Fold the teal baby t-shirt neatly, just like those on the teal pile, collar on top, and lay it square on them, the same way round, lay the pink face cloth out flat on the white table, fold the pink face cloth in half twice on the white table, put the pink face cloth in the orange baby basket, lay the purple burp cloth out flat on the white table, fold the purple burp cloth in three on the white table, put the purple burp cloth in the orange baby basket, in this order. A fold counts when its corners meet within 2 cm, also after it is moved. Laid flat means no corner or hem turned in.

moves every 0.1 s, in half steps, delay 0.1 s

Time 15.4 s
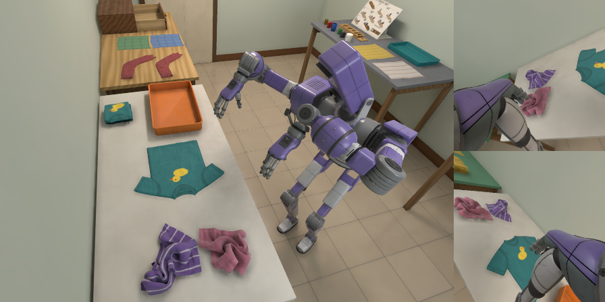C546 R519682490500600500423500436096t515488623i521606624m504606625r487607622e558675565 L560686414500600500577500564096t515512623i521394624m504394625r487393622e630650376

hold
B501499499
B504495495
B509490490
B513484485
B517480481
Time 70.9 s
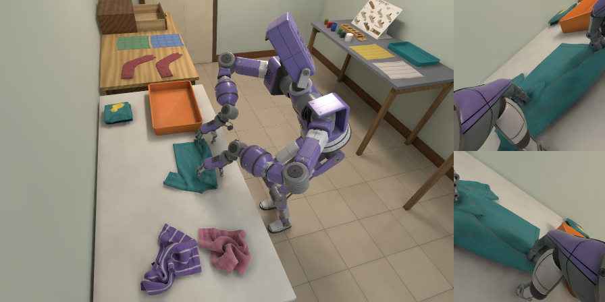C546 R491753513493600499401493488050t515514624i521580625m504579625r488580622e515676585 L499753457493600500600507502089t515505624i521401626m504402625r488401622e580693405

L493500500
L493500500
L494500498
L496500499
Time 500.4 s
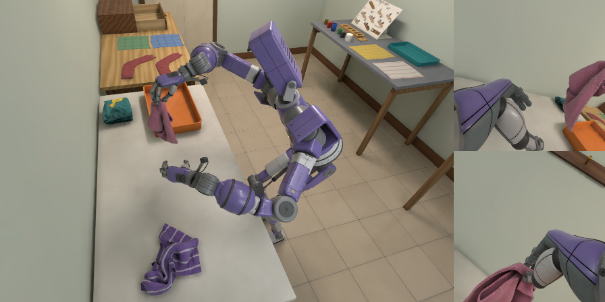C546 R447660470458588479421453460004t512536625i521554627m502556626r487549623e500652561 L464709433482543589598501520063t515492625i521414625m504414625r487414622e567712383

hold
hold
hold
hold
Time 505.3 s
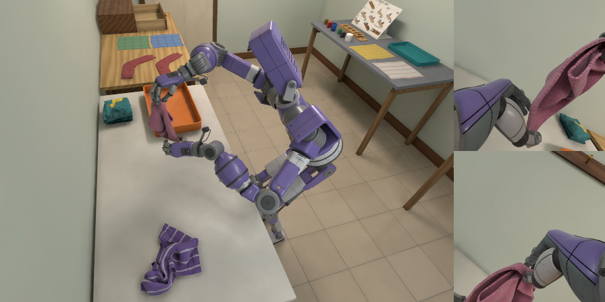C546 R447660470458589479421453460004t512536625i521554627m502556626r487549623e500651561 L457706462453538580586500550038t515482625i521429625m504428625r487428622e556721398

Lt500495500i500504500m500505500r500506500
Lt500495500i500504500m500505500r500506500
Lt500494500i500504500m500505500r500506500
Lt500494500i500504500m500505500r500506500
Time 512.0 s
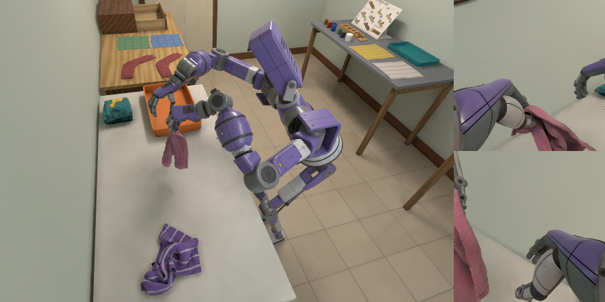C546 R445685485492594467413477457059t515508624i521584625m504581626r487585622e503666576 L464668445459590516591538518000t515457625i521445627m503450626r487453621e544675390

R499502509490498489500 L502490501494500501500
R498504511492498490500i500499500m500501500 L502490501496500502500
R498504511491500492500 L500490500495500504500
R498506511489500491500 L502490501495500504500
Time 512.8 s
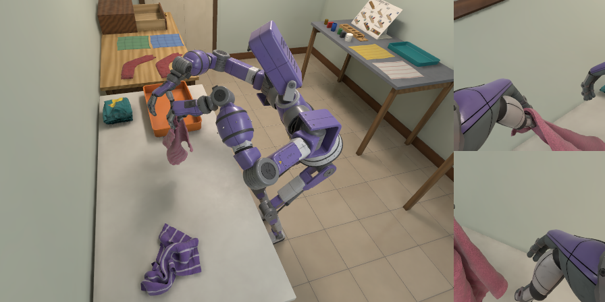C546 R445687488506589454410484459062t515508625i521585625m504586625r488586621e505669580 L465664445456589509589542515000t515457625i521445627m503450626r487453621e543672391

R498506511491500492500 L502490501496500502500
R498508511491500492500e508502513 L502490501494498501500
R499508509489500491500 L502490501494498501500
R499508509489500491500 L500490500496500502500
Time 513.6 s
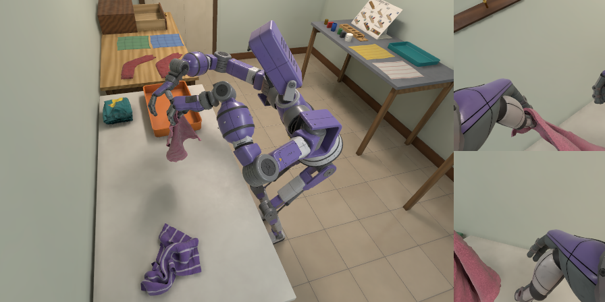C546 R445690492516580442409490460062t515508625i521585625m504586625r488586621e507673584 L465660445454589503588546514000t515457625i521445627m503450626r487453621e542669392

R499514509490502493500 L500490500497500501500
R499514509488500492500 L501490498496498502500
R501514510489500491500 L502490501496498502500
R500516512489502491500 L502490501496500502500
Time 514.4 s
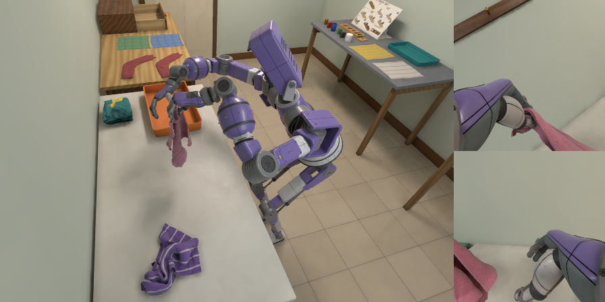C546 R445696496523567430407495464062t515508625i521585625m504586625r488586621e510679588 L465656445452588498587548514000t515457625i521445627m503450626r487453621e542666393

R500522512488502492500 L500490500
R501520510488502492500 L500490500497500501500
R501520510488502492500 L500490500497500501500e502488501
R501522510488502492500 L502488501497498501500e501486503
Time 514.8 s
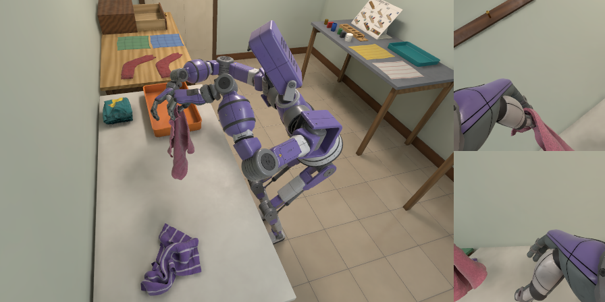C546 R445700498526559424406497466062t515508625i521585625m504586625r488586621e512682590 L465653445451587496586549513000t515457625i521445627m503450626r487453621e541664394

R501522510488502492500 L503490499497498501500e502488501
R501522510488502492500 L502490501
R501522510490502493500 L500492500497500501500
R500518507492504495500 L500492500
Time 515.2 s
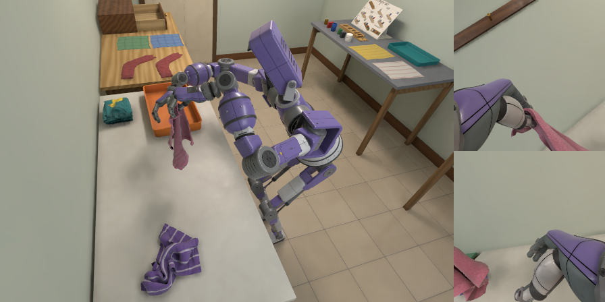C546 R445704500528551419406499467062t515508625i521585625m504586625r488586621e514686591 L466651445451587494586550513000t515457625i521445627m503450626r487453621e542662394

R501514506493502496500 L500492500497498501500
R502510504495500497500
R501506503 L500498500
hold
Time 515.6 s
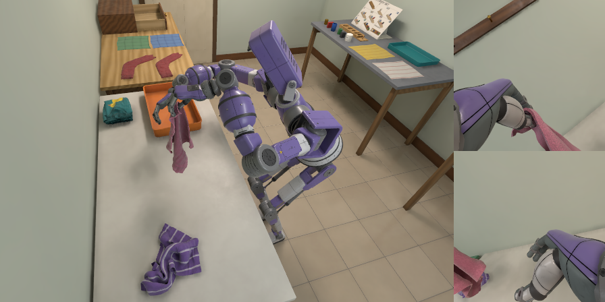C546 R445707501528547416405500468062t515508625i521585625m504586625r488586621e515688592 L466650445451587493586550513000t515457625i521445627m503450626r487453621e541661395

hold
hold
hold
hold
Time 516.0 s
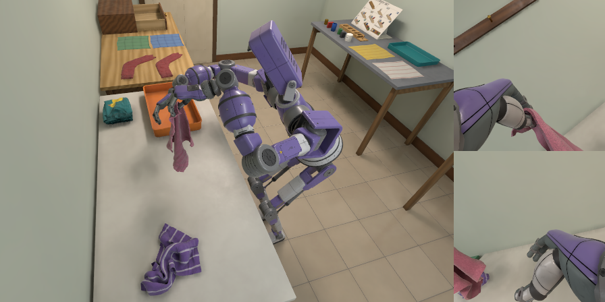C546 R445707501528547416405500468062t515508625i521585625m504586625r488586621e516688592 L466650445451587493586550513000t515457625i521445627m503450626r487453621e541661395

hold
hold
hold
hold
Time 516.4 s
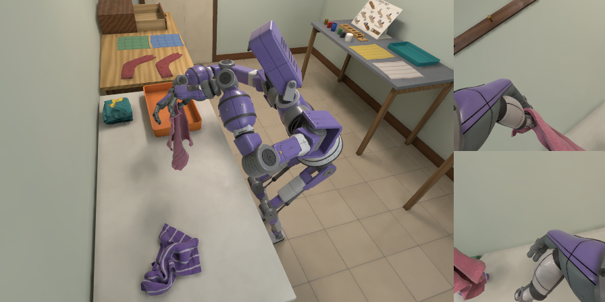C546 R445707501528547416405500468062t515508625i521585625m504586625r488586621e515688592 L466650445451587493586550513000t515457625i521445627m503450626r487453621e541661395

hold
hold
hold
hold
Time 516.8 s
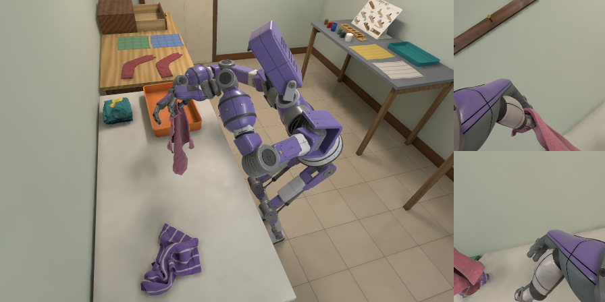C546 R445707501528547416405500468062t515508625i521585625m504586625r488586621e515688592 L466650445451587493586550513000t515457625i521445627m503450626r487453621e541661395

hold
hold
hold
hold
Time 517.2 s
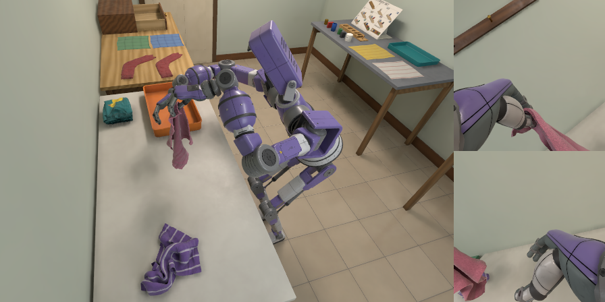C546 R445707501528547416405500468062t515508625i521585625m504586625r488586621e515688592 L466650445451587493586550513000t515457625i521445627m503450626r487453621e541661395

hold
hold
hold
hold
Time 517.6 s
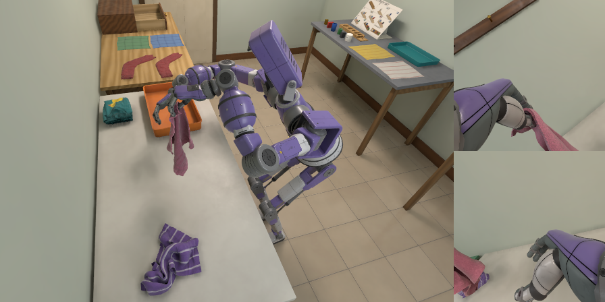C546 R445707501528547416405500468062t515508625i521585625m504586625r488586621e515688592 L466650445451587493586550513000t515457625i521445627m503450626r487453621e541661395

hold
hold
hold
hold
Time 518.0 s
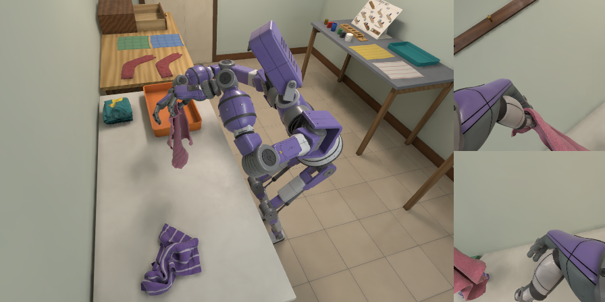C546 R445707501528547416405500468062t515508625i521585625m504586625r488586621e515688592 L466650445451587493586550513000t515457625i521445627m503450626r487453621e541661395

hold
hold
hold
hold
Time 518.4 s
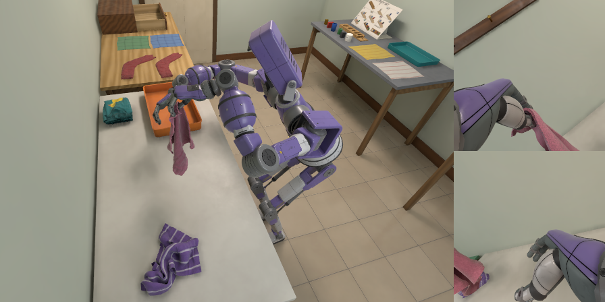C546 R445707501528547416405500468062t515508625i521585625m504586625r488586621e515688592 L466650445451587493586550513000t515457625i521445627m503450626r487453621e541661395

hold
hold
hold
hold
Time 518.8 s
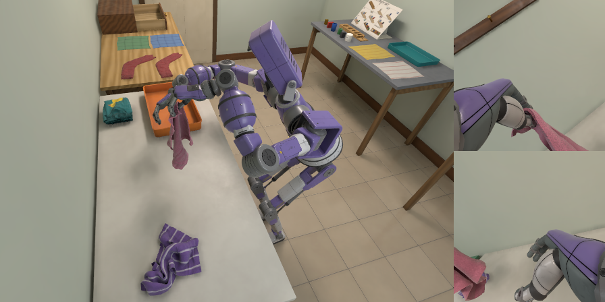C546 R445707501528547416405500468062t515508625i521585625m504586625r488586621e515688592 L466650445451587493586550513000t515457625i521445627m503450626r487453621e541661395

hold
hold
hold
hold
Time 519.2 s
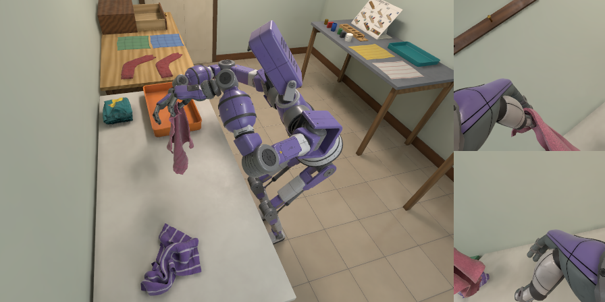C546 R445707501528547416405500468062t515508625i521585625m504586625r488586621e515688592 L466650445451587493586550513000t515457625i521445627m503450626r487453621e541661395

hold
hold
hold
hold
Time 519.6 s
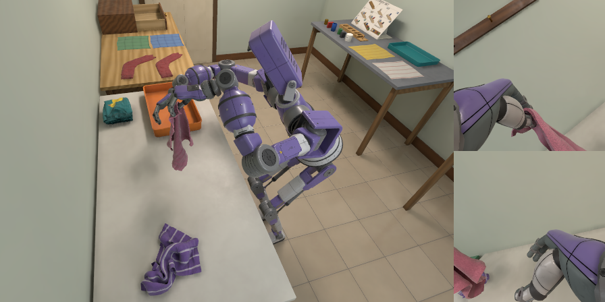C546 R445707501528547416405500468062t515508625i521585625m504586625r488586621e515688592 L466650445451587493586550513000t515457625i521445627m503450626r487453621e541661395

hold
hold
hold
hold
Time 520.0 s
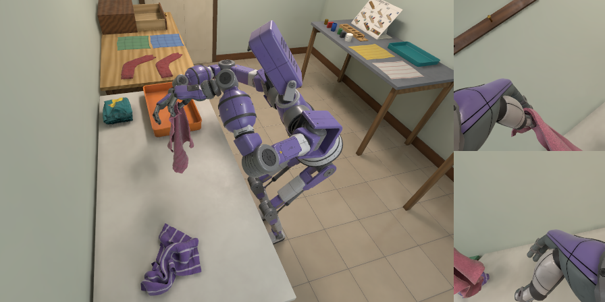C546 R445707501528547416405500468062t515508625i521585625m504586625r488586621e515688592 L466650445451587493586550513000t515457625i521445627m503450626r487453621e541661395

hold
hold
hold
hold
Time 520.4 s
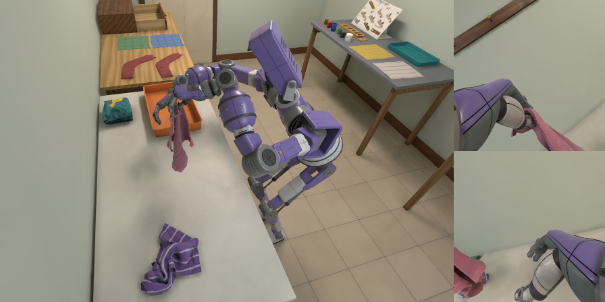C546 R445707501528547416405500468062t515508625i521585625m504586625r488586621e515688592 L466650445451587493586550513000t515457625i521445627m503450626r487453621e541661395

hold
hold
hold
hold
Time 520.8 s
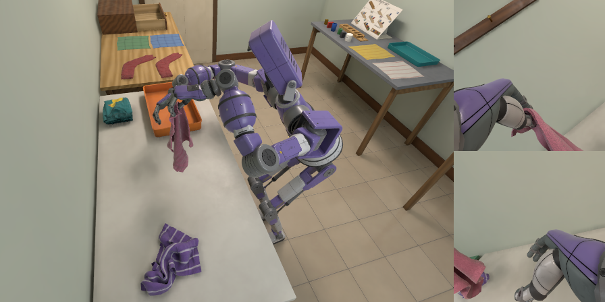C546 R445707501528547416405500468062t515508625i521585625m504586625r488586621e515688592 L466650445451587493586550513000t515457625i521445627m503450626r487453621e541661395

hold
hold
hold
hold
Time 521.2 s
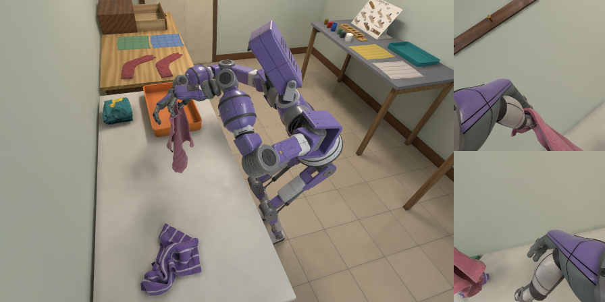C546 R445707501528547416405500468062t515508625i521585625m504586625r488586621e515688592 L466650445451587493586550513000t515457625i521445627m503450626r487453621e541661395

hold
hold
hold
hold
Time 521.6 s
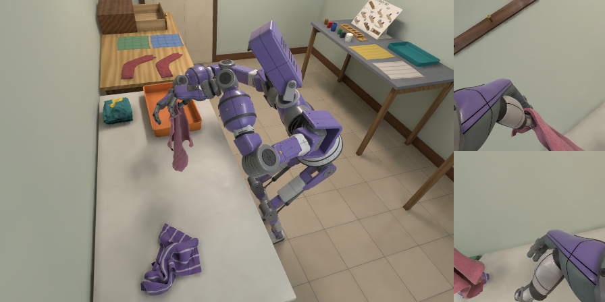C546 R445707501528547416405500468062t515508625i521585625m504586625r488586621e515688592 L466650445451587493586550513000t515457625i521445627m503450626r487453621e541661395

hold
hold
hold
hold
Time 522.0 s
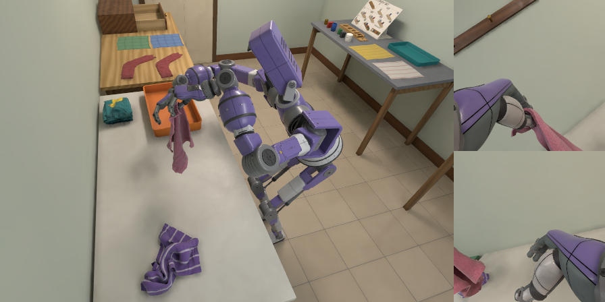C546 R445707501528547416405500468062t515508625i521585625m504586625r488586621e515688592 L466650445451587493586550513000t515457625i521445627m503450626r487453621e541661395

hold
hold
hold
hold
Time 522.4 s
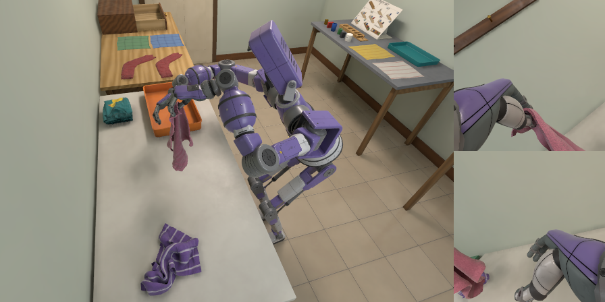C546 R445707501528547416405500468062t515508625i521585625m504586625r488586621e515688592 L466650445451587493586550513000t515457625i521445627m503450626r487453621e541661395

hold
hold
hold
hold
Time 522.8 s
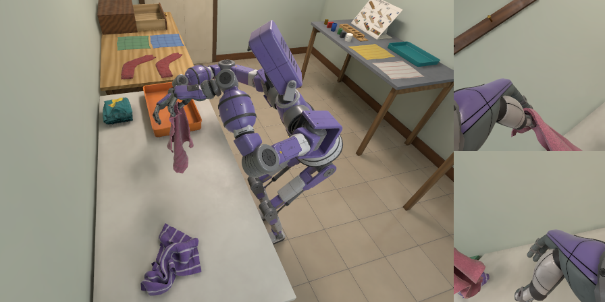C546 R445707501528547416405500468062t515508625i521585625m504586625r488586621e515688592 L466650445451587493586550513000t515457625i521445627m503450626r487453621e541661395

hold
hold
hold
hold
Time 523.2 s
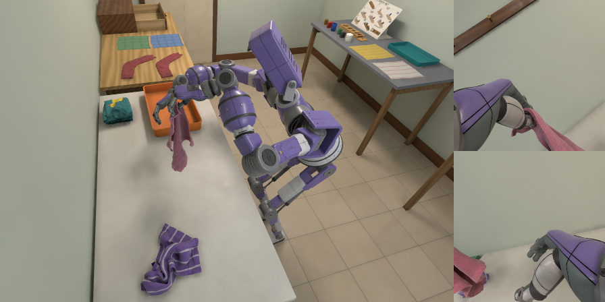C546 R445707501528547416405500468062t515508625i521585625m504586625r488586621e515688592 L466650445451587493586550513000t515457625i521445627m503450626r487453621e541661395

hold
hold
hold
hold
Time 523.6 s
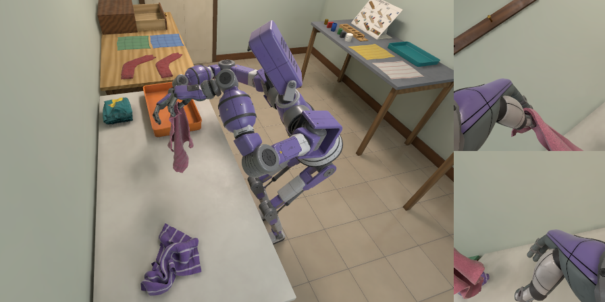C546 R445707501528547416405500468062t515508625i521585625m504586625r488586621e515688592 L466650445451587493586550513000t515457625i521445627m503450626r487453621e541661395

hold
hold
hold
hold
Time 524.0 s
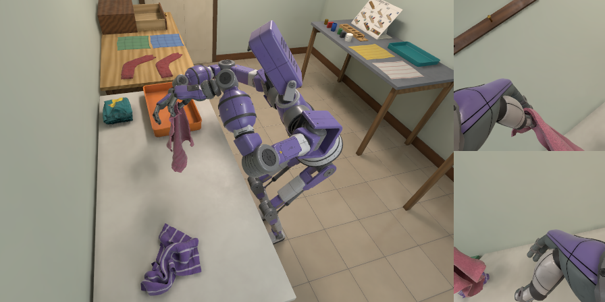C546 R445707501528547416405500468062t515508625i521585625m504586625r488586621e515688592 L466650445451587493586550513000t515457625i521445627m503450626r487453621e541661395

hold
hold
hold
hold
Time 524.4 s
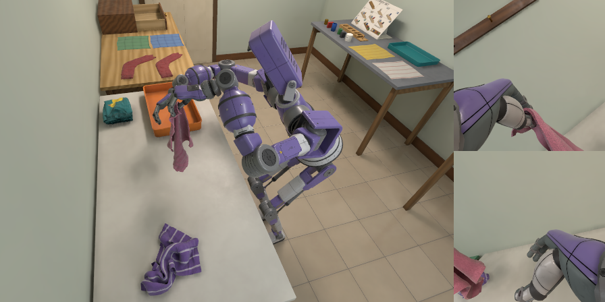C546 R445707501528547416405500468062t515508625i521585625m504586625r488586621e515688592 L466650445451587493586550513000t515457625i521445627m503450626r487453621e541661395

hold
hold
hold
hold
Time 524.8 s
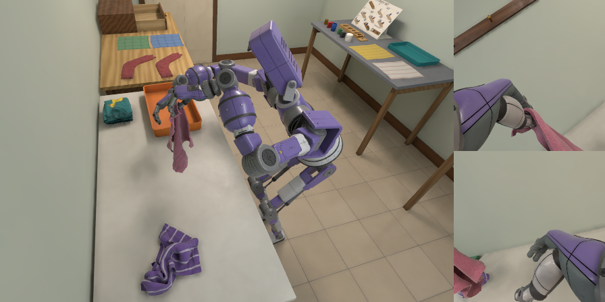C546 R445707501528547416405500468062t515508625i521585625m504586625r488586621e515688592 L466650445451587493586550513000t515457625i521445627m503450626r487453621e541661395

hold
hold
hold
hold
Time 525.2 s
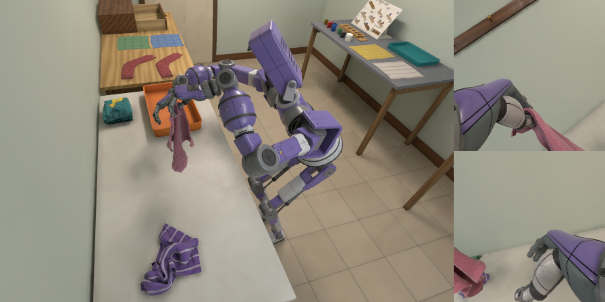C546 R445707501528547416405500468062t515508625i521585625m504586625r488586621e515688592 L466650445451587493586550513000t515457625i521445627m503450626r487453621e541661395

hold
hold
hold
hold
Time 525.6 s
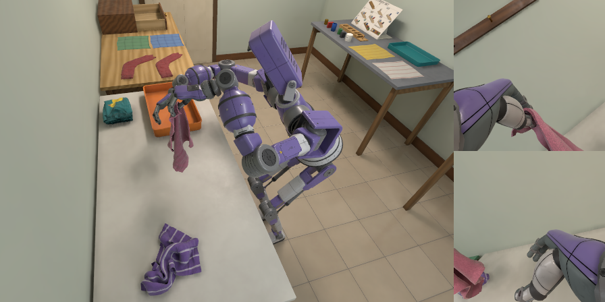C546 R445707501528547416405500468062t515508625i521585625m504586625r488586621e515688592 L466650445451587493586550513000t515457625i521445627m503450626r487453621e541661395

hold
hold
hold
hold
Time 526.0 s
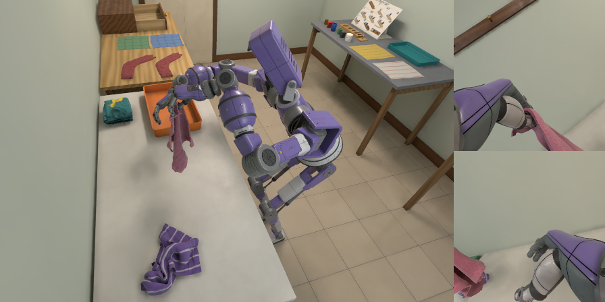C546 R445707501528547416405500468062t515508625i521585625m504586625r488586621e515688592 L466650445451587493586550513000t515457625i521445627m503450626r487453621e541661395

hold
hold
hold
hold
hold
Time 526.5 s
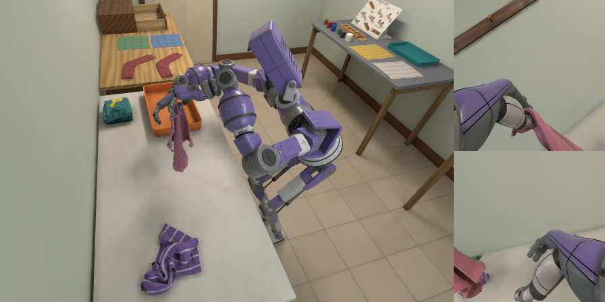C546 R445707501528547416405500468062t515508625i521585625m504586625r488586621e515688592 L466650445451587493586550513000t515457625i521445627m503450626r487453621e541661395

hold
R501500496500502500500t500502500i500496500m500497500r500497500 L498500499500498500500
R502502494500504500500t500508500i500494500m500495500r500495500 L497502498500496500500
R504504491497506501500t500509500m500495500r500495500 L496502499499494502500
R504506486497508501500t500503500i500495501m500495500r500495500 L494504498501492503500
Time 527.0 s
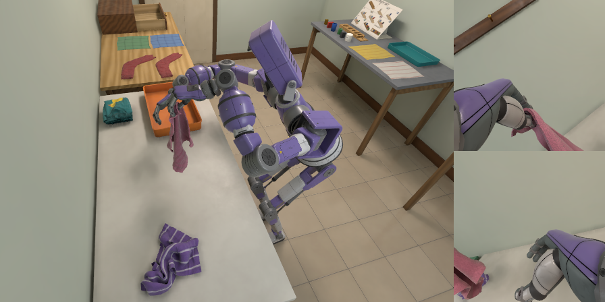C546 R445707500527547416405500469057t515510625i521582625m504583625r488584621e516688592 L465650445451587492585550514000t515457625i521445627m503450626r487453621e541661395

R506508483498508499500t500503500i500496501m500495500r500495500 L492504497501488503500
R508506481498510499500t500503500i500497500m500498500 L491506496498486503500
R509506479497510498500t501512498i500493499m500497499 L489506498498486503500
R509506479496512499500t500501500i500498500m500499500 L489506498498486503500
